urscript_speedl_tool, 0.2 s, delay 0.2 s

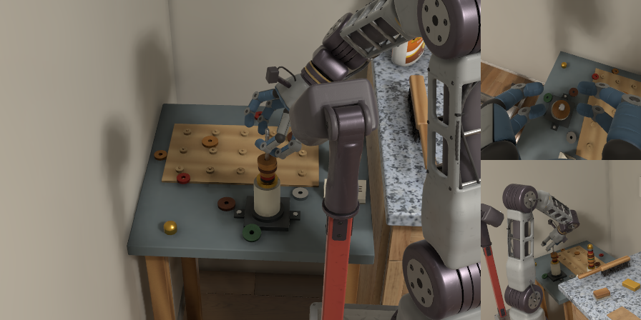R 12 925 1173, -66 73 -18, -29 -3 95, 46, tips 19 -31 130, 18 31 131, -18 31 131, -18 -32 131. Camera 1118, -1 64 77, 100 2 0

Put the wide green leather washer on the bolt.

speedl(in_tool([0.051, -0.073, 0.059, -0.06, -0.45, -0.48]), a=5)
rq_move(161)
set_thumb([0.000, 0.000, 0.000])
set_index([0.000, 0.000, 0.000])
set_middle([0.000, 0.000, 0.000])
set_ring([0.000, 0.000, 0.000])
